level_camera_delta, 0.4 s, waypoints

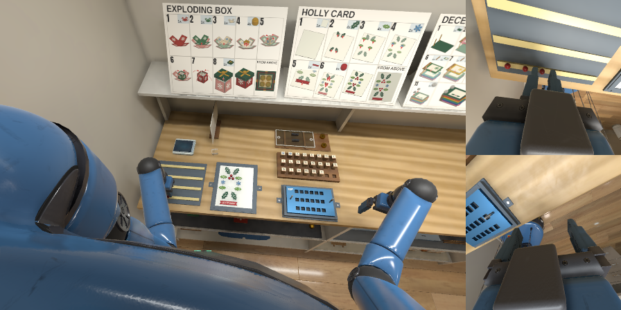R 529 802 241, 0 100 0, 92 0 -39, 94. L -282 878 358, 1 100 0, 100 -1 -9, 23. Base. Head 23 58. Camera 919, 0 85 53, 100 0 0

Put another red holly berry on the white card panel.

R500500500 L499517499500500501500 B500500500
